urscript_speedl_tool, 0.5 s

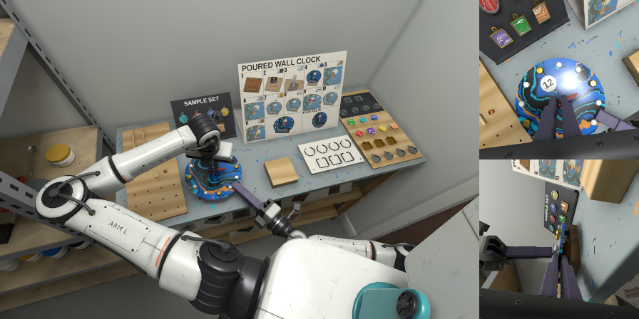R 16 702 328, -72 0 69, 0 100 0, 6. L -62 671 384, 2 99 17, 99 0 -13, 10. Base. Camera 744, 3 85 53, 100 -4 0

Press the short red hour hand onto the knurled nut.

speedl(in_tool([0.000, 0.000, 0.000, 0.00, 0.00, 0.00]), a=5) # right
rq_move(255) # right
speedl(in_tool([0.000, 0.000, -0.004, 0.00, 0.00, 0.00]), a=5) # left
rq_move(207) # left
set_base([0.000, 0.000, 0.000])
